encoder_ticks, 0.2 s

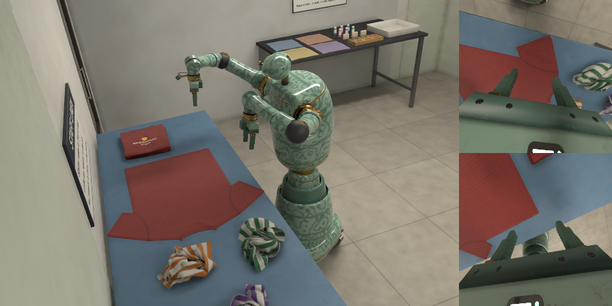R joints 135 48 -101 94 -115 126 -165, 515 -279 1117, 7 -2 -100, -25 -97 0, 80. L joints 129 54 -89 131 -110 117 -142, 390 206 1064, 14 0 -99, 0 100 0, 70. Torso joints 249. Base. Camera 903 1737 1986, -23 -83 -51, -94 31 -9
3589,2596,897,3112,740,3480,172,80,3519,2666,1032,3533,797,3380,432,70,249,0,0,2048

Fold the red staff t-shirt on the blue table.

3572,2568,892,3055,731,3454,159,80,3491,2701,1010,3556,756,3347,431,70,249,0,0,2048
